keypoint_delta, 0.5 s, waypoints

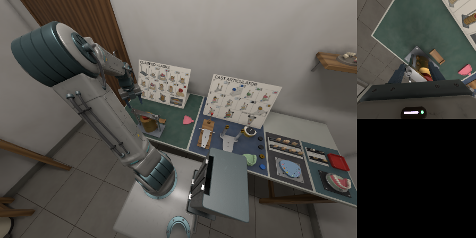R -268 540 516, 0 100 -2, 87 1 50, 63. Base. Head -74 54. Camera 734, 0 80 59, 100 0 0

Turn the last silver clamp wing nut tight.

R544501472503499503496499498
